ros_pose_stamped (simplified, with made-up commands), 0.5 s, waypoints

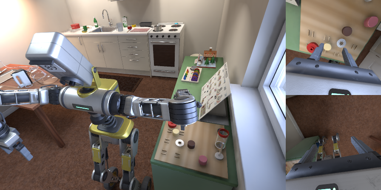R 372 -155 306, 0 0 -100, 0 -100 0, 110. L -104 465 138, -1 6 -100, 100 7 0, 60. Base. Camera 550 506 831, -75 -31 -59, -31 94 -10
right_pose: {position: {x: 0.3724, y: -0.1548, z: 0.3059}, orientation: {x: -1.000, y: 0.000, z: 0.000, w: 0.000}}
right_gripper: {position: 0.1100}
left_pose: {position: {x: -0.1036, y: 0.4645, z: 0.1381}, orientation: {x: -0.682, y: -0.731, z: -0.019, w: 0.024}}
left_gripper: {position: 0.0603}
base: {forward: 0.0000, left: 0.0000, turn_left: 0.000}

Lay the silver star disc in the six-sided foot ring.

right_pose: {position: {x: 0.3726, y: -0.1547, z: 0.3058}, orientation: {x: -1.000, y: 0.000, z: 0.000, w: 0.000}}
left_pose: {position: {x: -0.0589, y: 0.4615, z: 0.0643}, orientation: {x: -0.769, y: -0.640, z: -0.001, w: -0.002}}
base: {forward: 0.0001, left: 0.0000, turn_left: 0.000}
